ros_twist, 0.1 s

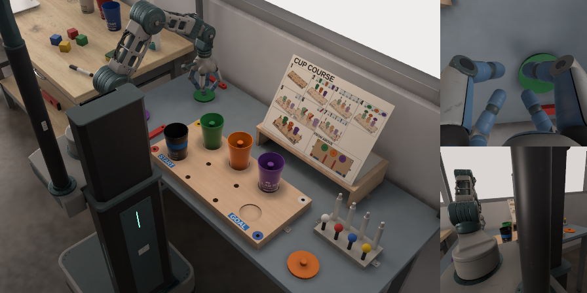R 112 -579 59, 0 1 -100, 63 -78 -1, 40, tips 0 -29 157, 29 0 157, 0 29 157, -29 0 157. Base. Camera -1179 443 1226, 56 -48 -68, -65 -76 0

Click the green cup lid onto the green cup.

twist: {linear: {x: 0.155, y: -0.106, z: -0.079}, angular: {x: 0.00, y: 0.00, z: 0.00}}
gripper: {position: 0.040}
thumb: {thumb_x: 0.000, thumb_y: 0.000, thumb_z: 0.000}
index: {index_x: 0.000, index_y: 0.000, index_z: 0.000}
middle: {middle_x: 0.000, middle_y: 0.000, middle_z: 0.000}
ring: {ring_x: 0.000, ring_y: 0.000, ring_z: 0.000}
cmd_vel: {linear: {x: 0.000, y: 0.000}, angular: {z: 0.00}}
